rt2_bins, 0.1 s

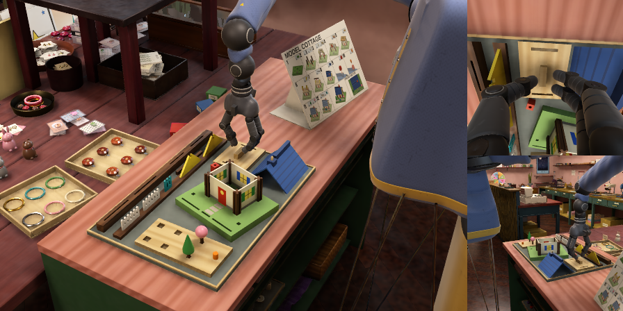R 592 -189 76, 0 0 -100, -98 21 0, 26, tips 0 -25 176, 15 23 178, -15 23 178. Camera 95 1303 1107, 27 -78 -57, -94 -33 0

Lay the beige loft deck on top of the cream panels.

0 129 128 124 128 128 128 213 128 130 128 128 127 128 128 126 128
